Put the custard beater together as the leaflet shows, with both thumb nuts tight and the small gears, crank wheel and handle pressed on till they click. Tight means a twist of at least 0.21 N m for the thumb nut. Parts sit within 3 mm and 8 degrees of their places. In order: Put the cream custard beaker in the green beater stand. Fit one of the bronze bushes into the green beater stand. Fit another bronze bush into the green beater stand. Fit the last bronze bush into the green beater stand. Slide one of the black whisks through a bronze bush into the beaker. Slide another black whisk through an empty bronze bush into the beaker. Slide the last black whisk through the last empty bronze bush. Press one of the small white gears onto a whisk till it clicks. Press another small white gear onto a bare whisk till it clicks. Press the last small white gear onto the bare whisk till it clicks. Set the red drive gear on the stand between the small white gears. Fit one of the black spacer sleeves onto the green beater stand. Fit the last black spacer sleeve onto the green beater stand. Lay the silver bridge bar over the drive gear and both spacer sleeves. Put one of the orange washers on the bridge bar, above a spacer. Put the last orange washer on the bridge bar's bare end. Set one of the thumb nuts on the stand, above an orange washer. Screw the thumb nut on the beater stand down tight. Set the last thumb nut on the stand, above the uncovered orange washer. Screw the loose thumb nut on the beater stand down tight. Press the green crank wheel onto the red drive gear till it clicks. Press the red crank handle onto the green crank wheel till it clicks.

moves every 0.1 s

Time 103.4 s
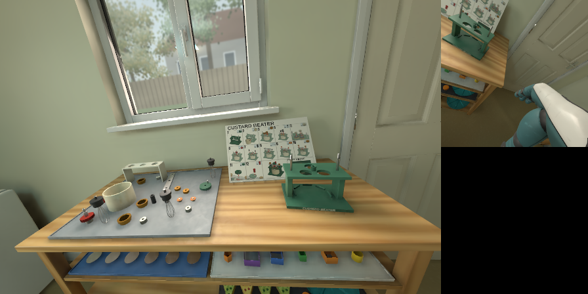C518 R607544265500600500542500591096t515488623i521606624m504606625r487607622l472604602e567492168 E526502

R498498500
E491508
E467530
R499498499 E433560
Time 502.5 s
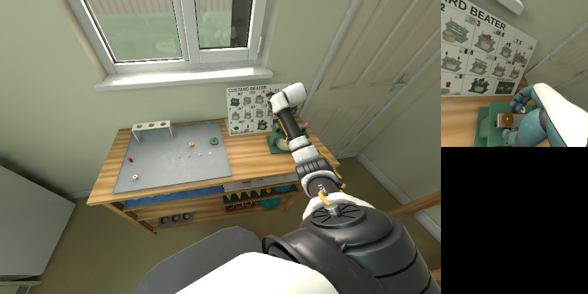C549 R574620408500600500544500590042t515518624i523575625m506576625r490540566l478540559e569600310 E475548

R488494493
R494497496500498500500
hold
hold
hold
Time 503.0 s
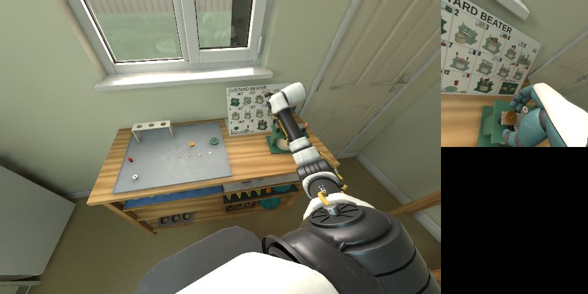C549 R572620406500600500541500591042t515518624i523575625m506576625r490540566l478540559e570601309 E475548

B501502503
B504508513
B509519528
B513530544
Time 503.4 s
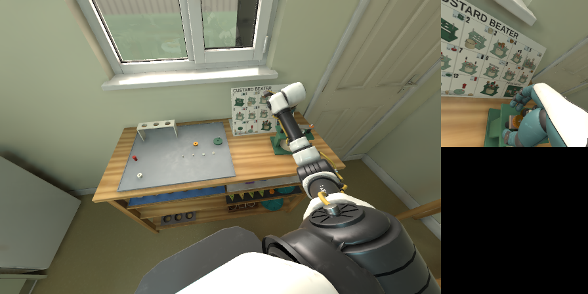C549 R570620406499600500541500591042t515518624i523575625m506576625r490540566l478540559e567601309 E475548

B517538557
B519543564
B520547569
B519545567
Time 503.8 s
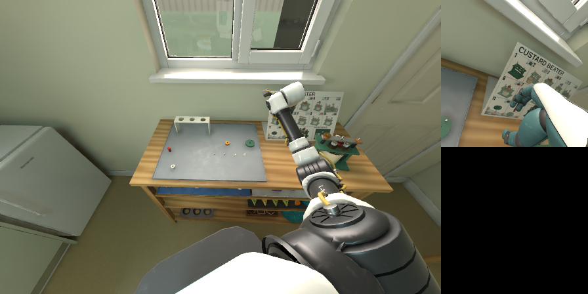C549 R571619406500600500541500591042t515518624i523575625m506576625r490540566l478540559e570601308 E475548

B518541562
B515534551
B510523535
B506512519
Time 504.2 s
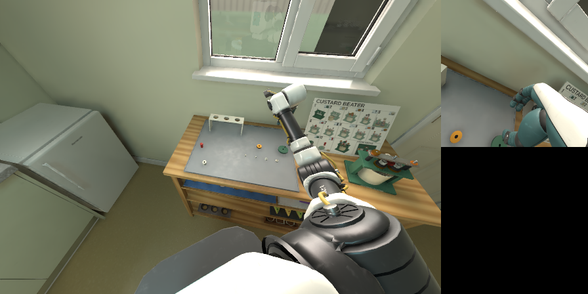C549 R573619406500600500541500591042t515518624i523575625m506576625r490540566l478540559e573601308 E475548

hold
hold
hold
hold
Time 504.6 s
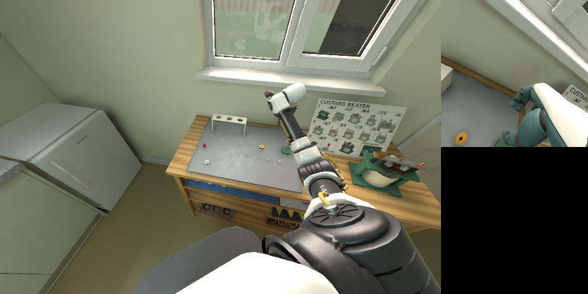C549 R572620406499600500541500591042t515518624i523575625m506576625r490540566l478540559e570601309 E475548

hold
hold
R499498499
hold
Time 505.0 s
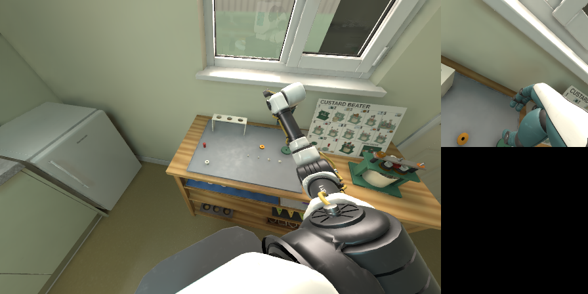C549 R572619406500600500541500591042t515518624i523575625m506576625r490540566l478540559e570601309 E475548

hold
hold
R495507496500499500500
R491517494500498500500
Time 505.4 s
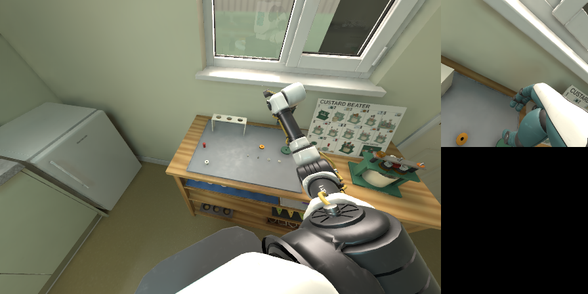C549 R571621406500600500541500591042t515518624i523575625m506576625r490540566l478540559e570601308 E475548

R487527493500496500500
R485533492500495500500
R483539491500494499500
R481541490501494500500
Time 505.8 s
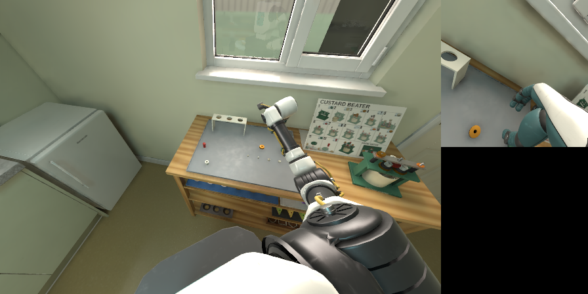C549 R565635404500600500535500594042t515518624i523575625m506576625r490540566l478540559e568608303 E475548

R482539491501494500500
R484536492500494500500
R488531493500495500500
R492526495500496500500
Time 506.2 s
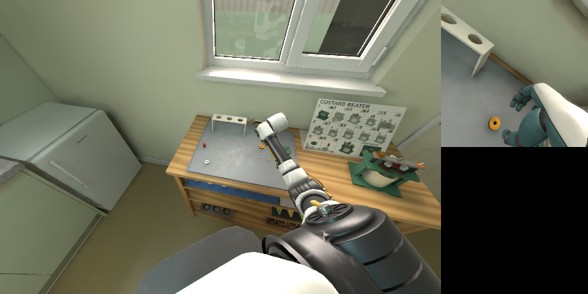C549 R559651401500600500527500596042t515518624i523575625m506576625r490540566l478540559e564615297 E475548

R496519497
R497514498500499500500
R499507499
hold
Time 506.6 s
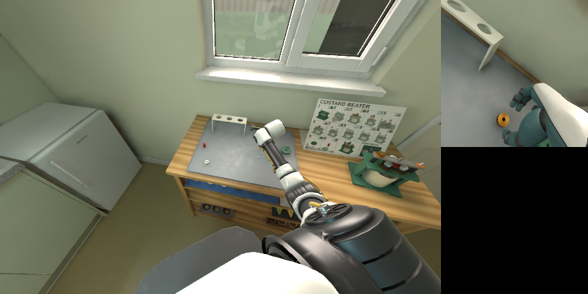C549 R558657400500600500525500597042t515518624i523575625m506576625r490540566l478540559e562616296 E475548

hold
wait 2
R499504500
R499511501
R498515500500499500500
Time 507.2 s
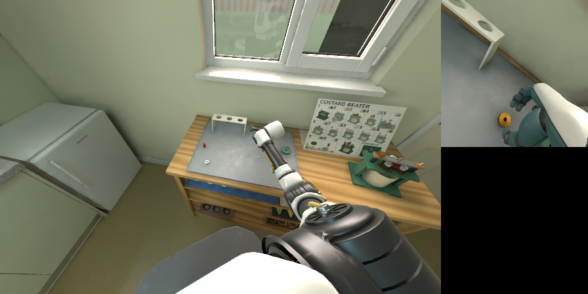C549 R558660401500600500525500597042t515518624i523575625m506576625r490540566l478540559e561617296 E475548

R499514500
R499512499
R499508499
R499503499
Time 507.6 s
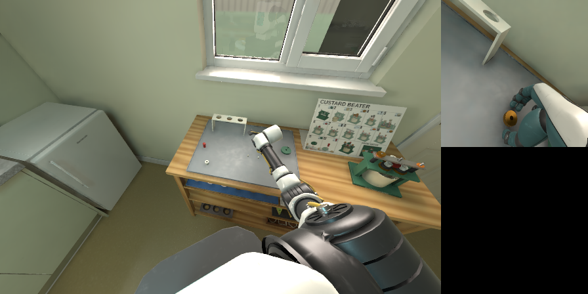C549 R558666401500600500524500597042t515518624i523575625m506576625r490540566l478540559e559618296 E475548

hold
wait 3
Rt500505500i500496500m500495500
hold
Ri500496500m500495500
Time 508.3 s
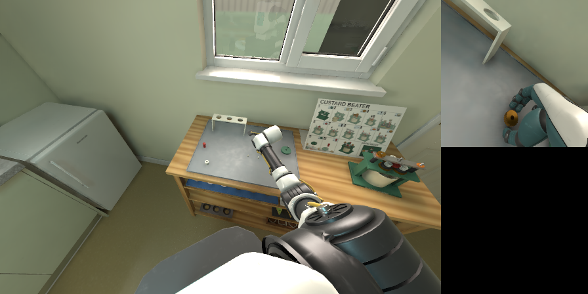C549 R558666401500600500524500597036t515521624i523572625m506572625r490540566l478540559e559618296 E475548

Rt500504500i500496500m500495500
Ri500496500m500495500
Rt500504500i500496500m500495500
Rt500504500i500496500m500495500
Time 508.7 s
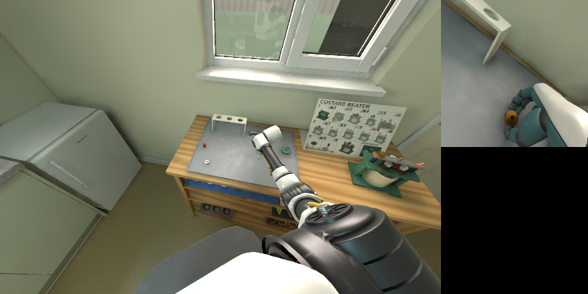C549 R558666401500600500524500597027t515525624i523568625m506567625r490540566l478540559e559618296 E475548

Rt500504500i500496500m500495500
Rt500499500i500498500m501500500
Rt500504499m500498499
Rt501509498i500498499m500496498r500500498l501500498
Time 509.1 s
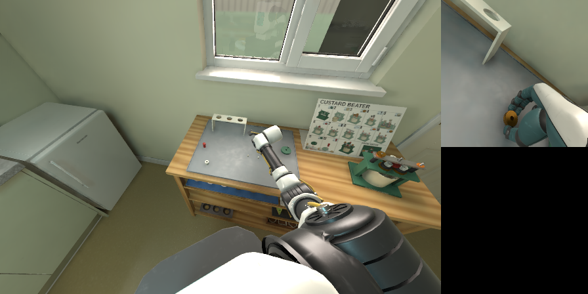C549 R558666401500600500524500597025t515525625i524566625m506565626r490540566l478540559e559618296 E475548

Rt501513497i500496499m500494498r500500497
Rl501500497
Ri499494499m500493498r500500497
Rr500500497l500500498
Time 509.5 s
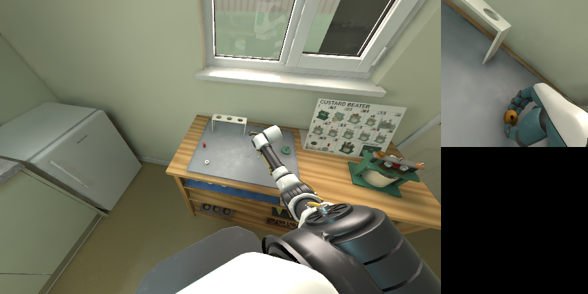C549 R558666401500600500524500597023t516527624i524566625m507565626r490540563l479540556e559618296 E475548

Rl500500498
Rr500500497l500500498
R500497499
R500489499r500501497l500501498
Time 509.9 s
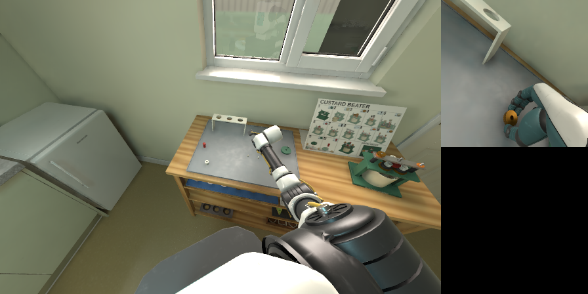C549 R558666401500600500524500597023t516527624i524565626m507564626r490540559l479540554e559618296 E475548

R501479499500499500500
R505467503500495500500
R512460507500490500500r499501498l500501498
R518453512500487500500
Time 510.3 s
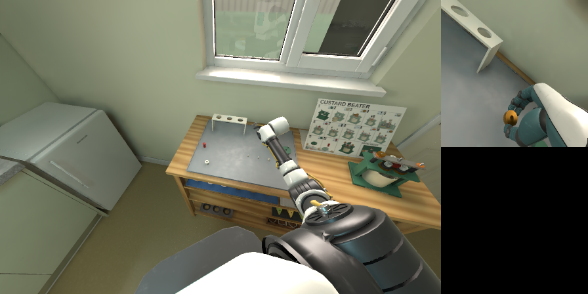C549 R561653403500600500515500599022t516527624i524565626m507564626r490541557l478541551e565614298 E475548

R523450514500486500500
R525448516500485500500r500502499
R525449515500485500500
R523451515500485500500
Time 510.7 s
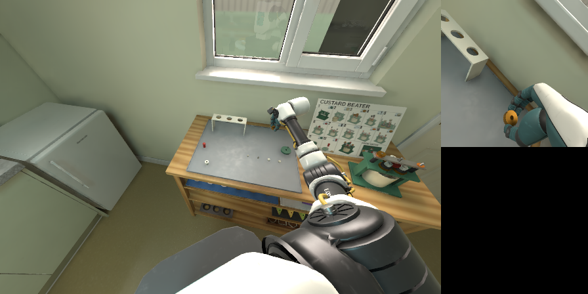C549 R572632410500600500493500600022t516527624i524565626m507564626r490543555l478542551e574601305 E475548

R522453514500486500500
R519459512500488500500
R515468508500491500500
R508482504
